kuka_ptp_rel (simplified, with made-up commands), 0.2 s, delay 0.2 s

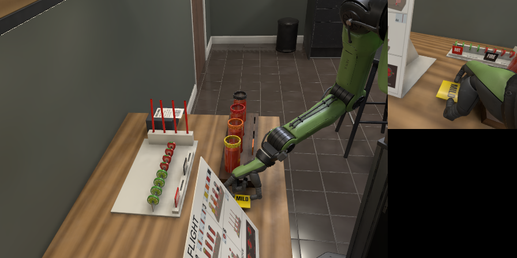R joints -23 15 106 -36 58, 395 -229 853, 32 35 -88, 79 -61 4, 28, tips 16 18 107, 16 77 108, 6 45 65, -10 42 58. Torso joints 850. Base. Camera 866 418 1644, -37 -75 -55, -88 48 -6

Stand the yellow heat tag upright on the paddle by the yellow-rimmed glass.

PTP_REL {A1 -1.69, A2 0.45, A3 1.15, A4 1.68, A5 -3.99}
GRIP(12.8)
